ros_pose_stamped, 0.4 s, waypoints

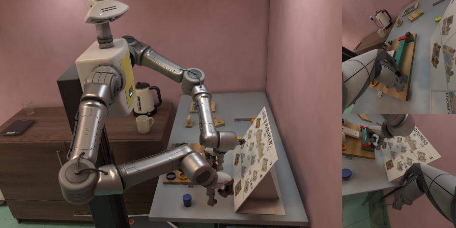R 466 -442 151, 0 0 -100, 74 67 0, 17, tips 16 27 122, 17 75 123, 7 47 80, -11 43 71. L 484 -130 57, 1 0 -100, 49 -87 1, 7, tips 17 -35 122, 19 -68 123, 7 -48 68, -11 -47 60. Base. Camera 399 -1259 922, -7 89 -45, 99 3 -11
right_pose: {position: {x: 0.4656, y: -0.4416, z: 0.1507}, orientation: {x: 0.404, y: 0.915, z: -0.002, w: 0.001}}
right_gripper: {position: 0.0172}
right_thumb: {thumb_x: 0.0159, thumb_y: 0.0274, thumb_z: 0.1218}
right_index: {index_x: 0.0173, index_y: 0.0746, index_z: 0.1232}
right_middle: {middle_x: 0.0069, middle_y: 0.0469, middle_z: 0.0799}
right_ring: {ring_x: -0.0107, ring_y: 0.0434, ring_z: 0.0712}
left_pose: {position: {x: 0.4841, y: -0.1300, z: 0.0569}, orientation: {x: 0.967, y: 0.255, z: 0.007, w: 0.001}}
left_gripper: {position: 0.0071}
left_thumb: {thumb_x: 0.0172, thumb_y: -0.0350, thumb_z: 0.1216}
left_index: {index_x: 0.0188, index_y: -0.0684, index_z: 0.1235}
left_middle: {middle_x: 0.0067, middle_y: -0.0483, middle_z: 0.0679}
left_ring: {ring_x: -0.0106, ring_y: -0.0466, ring_z: 0.0605}
base: {forward: 0.0000, left: 0.0000, turn_left: 0.000}

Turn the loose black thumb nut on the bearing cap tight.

right_pose: {position: {x: 0.4647, y: -0.4415, z: 0.1513}, orientation: {x: 0.404, y: 0.915, z: -0.002, w: 0.001}}
right_thumb: {thumb_x: 0.0165, thumb_y: 0.0280, thumb_z: 0.1218}
right_index: {index_x: 0.0169, index_y: 0.0746, index_z: 0.1232}
right_middle: {middle_x: 0.0069, middle_y: 0.0469, middle_z: 0.0800}
right_ring: {ring_x: -0.0107, ring_y: 0.0434, ring_z: 0.0708}
left_pose: {position: {x: 0.4781, y: -0.1320, z: 0.0583}, orientation: {x: 0.969, y: 0.249, z: 0.004, w: -0.001}}
left_gripper: {position: 0.0074}
left_thumb: {thumb_x: 0.0171, thumb_y: -0.0339, thumb_z: 0.1217}
left_index: {index_x: 0.0191, index_y: -0.0690, index_z: 0.1236}
left_middle: {middle_x: 0.0067, middle_y: -0.0481, middle_z: 0.0681}
left_ring: {ring_x: -0.0106, ring_y: -0.0467, ring_z: 0.0605}
base: {forward: -0.0002, left: 0.0000, turn_left: 0.000}
